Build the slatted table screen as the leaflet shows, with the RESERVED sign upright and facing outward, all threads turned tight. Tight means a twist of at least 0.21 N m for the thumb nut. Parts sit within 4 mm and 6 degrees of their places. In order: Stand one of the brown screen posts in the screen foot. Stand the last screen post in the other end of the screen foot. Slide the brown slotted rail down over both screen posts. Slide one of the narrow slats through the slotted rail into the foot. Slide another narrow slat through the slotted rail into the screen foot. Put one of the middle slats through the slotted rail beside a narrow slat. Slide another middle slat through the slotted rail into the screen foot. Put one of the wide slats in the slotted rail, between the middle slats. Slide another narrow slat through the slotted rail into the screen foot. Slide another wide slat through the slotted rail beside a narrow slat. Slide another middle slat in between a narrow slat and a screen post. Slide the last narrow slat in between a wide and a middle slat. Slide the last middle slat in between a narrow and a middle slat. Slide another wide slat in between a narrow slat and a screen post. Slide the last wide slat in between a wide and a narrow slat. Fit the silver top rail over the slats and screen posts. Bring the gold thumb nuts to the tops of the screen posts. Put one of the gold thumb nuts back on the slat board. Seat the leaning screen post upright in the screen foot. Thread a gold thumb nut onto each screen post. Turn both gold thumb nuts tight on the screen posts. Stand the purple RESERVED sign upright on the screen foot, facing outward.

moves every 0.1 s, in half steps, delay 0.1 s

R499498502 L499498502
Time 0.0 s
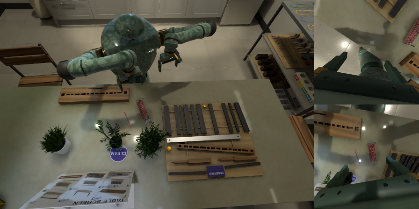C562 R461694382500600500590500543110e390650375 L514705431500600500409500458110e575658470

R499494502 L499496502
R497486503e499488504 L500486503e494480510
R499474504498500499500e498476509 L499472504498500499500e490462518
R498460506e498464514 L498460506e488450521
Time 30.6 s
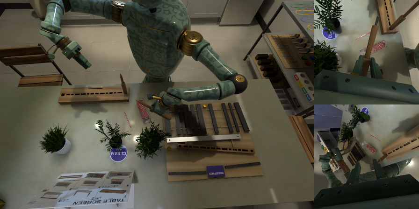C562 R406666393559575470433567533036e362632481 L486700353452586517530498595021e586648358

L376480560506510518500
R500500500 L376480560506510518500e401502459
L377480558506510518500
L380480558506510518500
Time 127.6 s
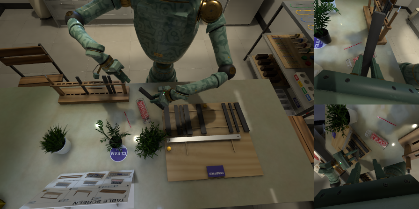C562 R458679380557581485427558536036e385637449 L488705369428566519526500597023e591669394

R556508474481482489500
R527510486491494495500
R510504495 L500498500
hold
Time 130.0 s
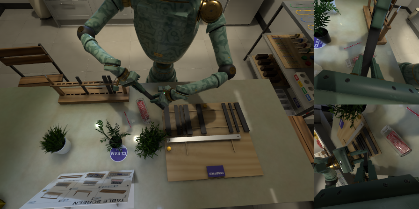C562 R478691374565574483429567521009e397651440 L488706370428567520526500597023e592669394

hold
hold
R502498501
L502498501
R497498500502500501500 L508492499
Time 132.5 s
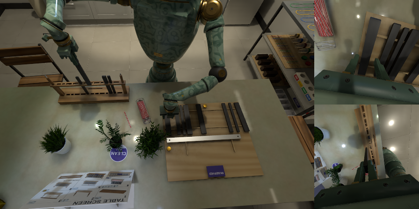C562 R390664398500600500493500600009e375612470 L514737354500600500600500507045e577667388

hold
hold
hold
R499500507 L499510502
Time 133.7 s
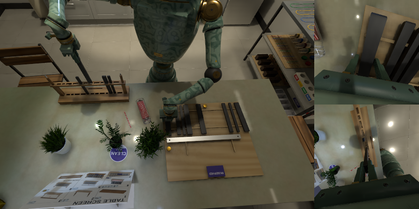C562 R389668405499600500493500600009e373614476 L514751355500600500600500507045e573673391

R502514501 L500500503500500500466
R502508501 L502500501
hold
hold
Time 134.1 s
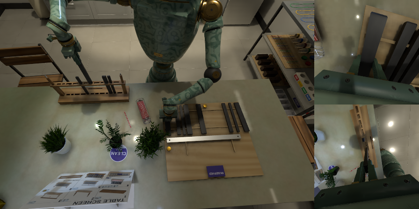C562 R389670405499600500493500600009e373616476 L514752356500600500600500507033e573673392

R500500500
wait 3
R502508501 L500490500
R502520501 L500478500
R500540503 L500458500
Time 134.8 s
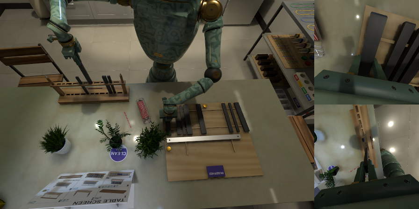C562 R389672405499600500493500600009e373616476 L514750356500600500600500507033e573673391

R499556502 L500444500
R500566500 L500450500
R500568500 L499466502500500500500
R502568501 L498482499
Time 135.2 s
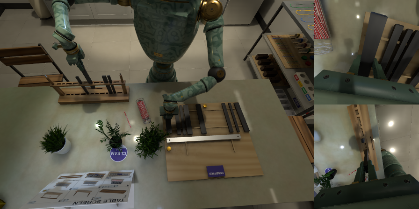C562 R389684405499600500493500600009e373620476 L514741356500600500600500507033e577669389

R500564503 L500492500
R499554502
R499542502
R502530501
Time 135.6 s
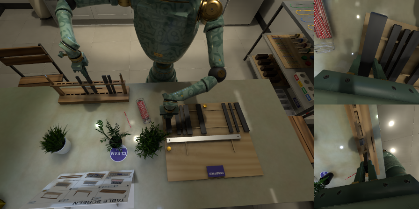C562 R389697405499600500493500600009e373626475 L514739356500600500600500507033e577669389

R502522501
R500514500e501498496
R500508500
hold
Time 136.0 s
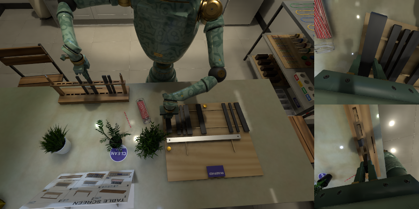C562 R389702405499600500493500600009e373627474 L514739356500600500600500507033e577669389

hold
hold
R499502502 L493490505500490506500
R499508502 L484480510504478514500
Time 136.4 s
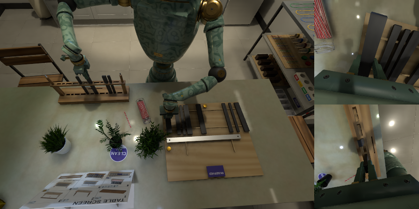C562 R389702405499600500493500600009e373627473 L514739356499600500600501508033e577668389

R500516503 L470464517512460526500
R502522501499502502519 L458448522517444535500
R500518500 L450438525525434539500
R500510500500500500500 L447436529533432541500
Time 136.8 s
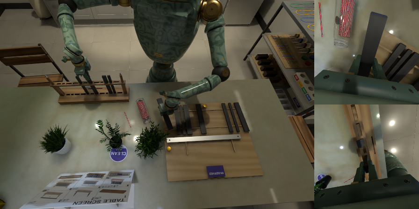C562 R389706405499600500494500600026e373629473 L507730359478597506590518541033e582668390

R500500500 L446434530539434541500
R502488501 L447432529543436539500
R502462501 L449432530547440537500
R506440500500498500500 L453436528550446534500
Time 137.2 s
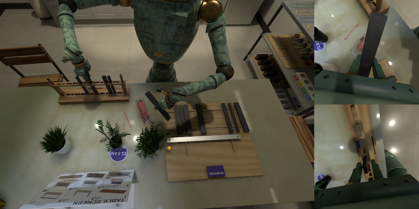C562 R389705405499600500493500600028e373629473 L496716366447583515553519582033e588669392

R526430491498486493500 L462446523542460528500
R554436483496474486508 L474462515531474519500
R587452469491458477500 L486480507517486511500
R613464457486446470500 L495494503
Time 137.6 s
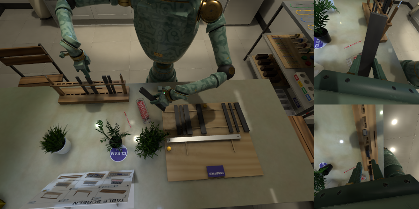C562 R397691402506600497480504598036e373625473 L488706370429568519527501596033e591670395

R624472453482442469500 L500498500
R629472452476440469500e516512453 L500498500500500500500
R631472451471440470500e518516455
R629472452466442469500e522526453
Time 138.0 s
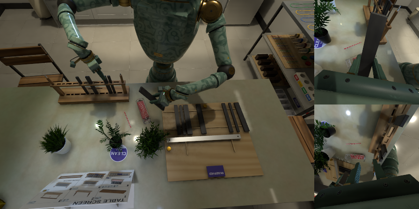C562 R423685392531595491444525579036e376626464 L488706370428567519526500597033e591671395

R631472451462442471500
R628472451461446472500
R625478454461454475500
R618484456464462477500
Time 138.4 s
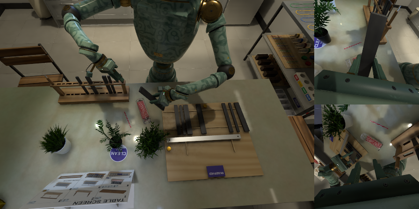C562 R450679382554583486427555541036e382633453 L488706370428567519526500597033e591671395

R594496467473476485500e535532459
R566508477484488491500
R533510489
hold
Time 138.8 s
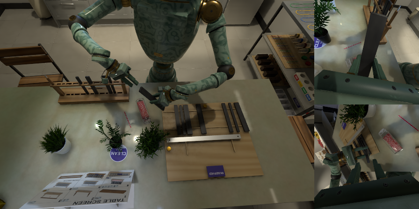C562 R468679376564575483428567519036e389640444 L488706370428567519526500597033e591671395

R500500500498500499500
hold
hold
hold
R504506501
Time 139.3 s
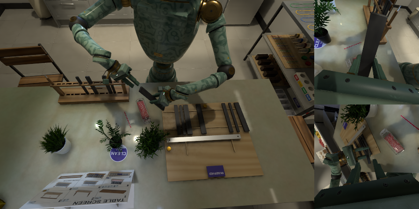C562 R468680375565574482428567519036e390641444 L488706370428567519526500597033e591671395

R511514499
R521526497
R527536496500500503500
R528540495499500504500
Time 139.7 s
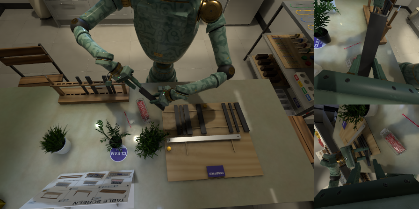C562 R472684375565574482428567519036e391643442 L488706370428567519526500597033e591671395

R531540495
R522530495499502502500
R514518499499502502464
R506508500
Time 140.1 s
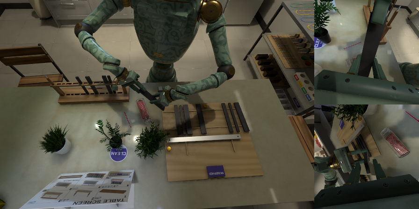C562 R477691374563575482427566519034e395647440 L488706370428567519526500597033e591671395

hold
hold
L502498501500500500514
hold
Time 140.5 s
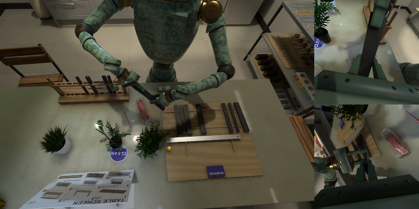C562 R477692374563575482427566519009e396647439 L488706370428566519526500597033e591671396

hold
hold
R499498502 L501498498
R495496503500502500500 L510490498
R486494504504506501500 L522482495498502499500
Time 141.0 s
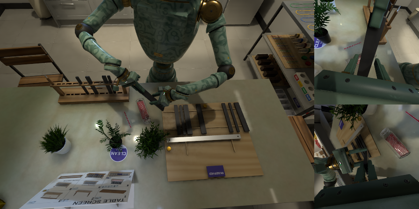C562 R477692374563576481427565519009e396647439 L488706370428566520526500597047e591671395

R460484510515516507500 L541482485491508495500
R428472520527526512500 L560490472481516489472
R400460528535538517500e458426525 L576518457466532479500
R383452532540548521500e458412528 L585544446455546470500
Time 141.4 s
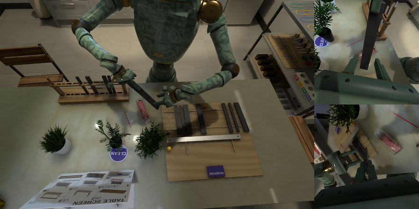C562 R469689376557580482427559534009e392642442 L497703366432571519532506595039e596666395

R376450532539552525500 L589560442452556464500
R375450533536554525500 L591566438453562463500
R372450533533556526500 L593566437457566461500
R374450535529558527500 L591564438462568458500
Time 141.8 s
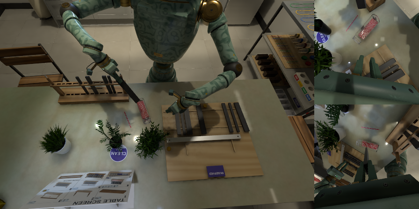C562 R443679382536592488439533572009e383625449 L515714354456589512568523570019e596663392

R372448533527560530500 L591564438469570456500
R374448535524560531500e490434536 L589562439475566458500
R381456538518552525500 L572560449483550467500
R394462544512542523500 L554554464489536475500
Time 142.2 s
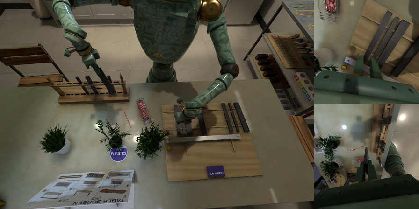C562 R416668389513599496472508596009e380612458 L534728340489599504597510523019e591663390

R426482547508528515500 L528538482496518486500
R457496542504514508500 L511520493497506495500
R481504529
R495502512 L500502500
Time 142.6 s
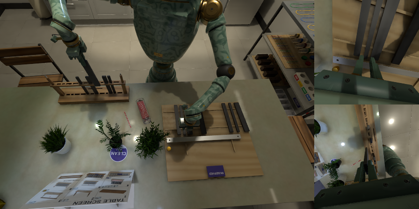C562 R400664398501600500493500600009e376608467 L541736335500600500600500507019e587665389

hold
hold
hold
R500498503
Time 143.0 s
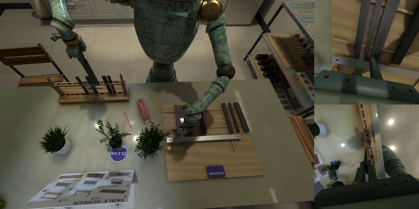C562 R399664399500600500493500600009e376608468 L541737335500600500600500507019e587665389

hold
hold
R499500507 L500510503
R498502514500500503500 L500522503
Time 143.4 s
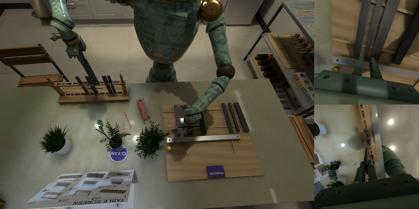C562 R399664399500600500493500600009e376608469 L541737335500600500600500507019e587665389

R496504526 L499534504
R495506530502500504500 L500540506500500500500
R496510523502500504500 L500532506
R497512513 L500516503
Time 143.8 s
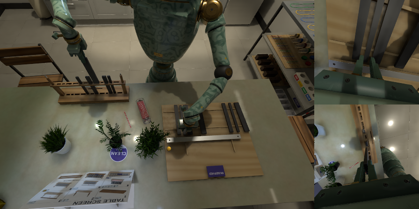C562 R398665404498600500493500600009e375609472 L541744336500600500600500507019e585667390

R500516506 L500506500
R500520503
R500518503
R502512501
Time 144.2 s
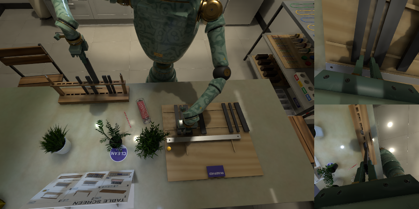C562 R398669405497600501493499600009e374611473 L541746336500600500600500507019e584668391

hold
hold
hold
hold
R499508502 L500498500500500500508
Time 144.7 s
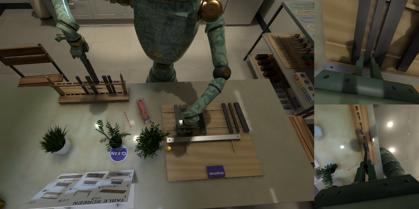C562 R398670405497600501493499600009e374611473 L541746336500600500600500507019e584668391

R500520500
R502540501 L500490500
R502556501 L500480500
R500566503 L500468500
